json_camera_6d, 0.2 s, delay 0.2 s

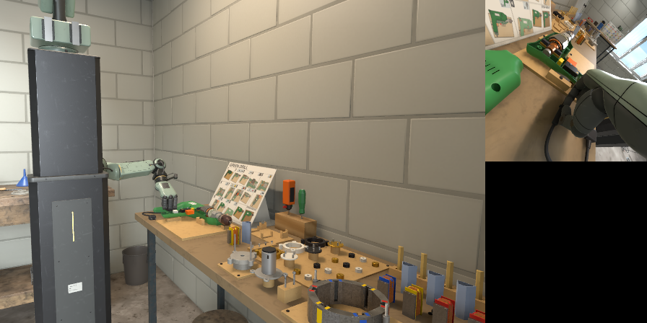R -364 263 1684, 0 100 8, 55 7 -83, 0, tips 22 47 129, 25 64 131, 8 53 78, -13 50 70. Base. Camera 431, 1 -100 -9
{"arm": {"position": [-0.364, 0.263, 1.684], "rotation": [0.834, -0.044, 0.549, 0.551, 0.066, -0.832], "gripper": 0.000, "thumb": [0.022, 0.047, 0.129], "index": [0.025, 0.064, 0.131], "middle": [0.008, 0.053, 0.078], "ring": [-0.013, 0.050, 0.070]}, "base": [0.000, 0.000, 0.000]}

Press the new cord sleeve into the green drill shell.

{"arm": {"position": [-0.357, 0.210, 1.680], "rotation": [0.718, -0.059, 0.694, 0.696, 0.056, -0.716], "gripper": 0.000, "thumb": [0.026, 0.067, 0.115], "index": [0.030, 0.045, 0.117], "middle": [0.008, 0.053, 0.076], "ring": [-0.013, 0.051, 0.067]}, "base": [0.000, 0.000, 0.000]}
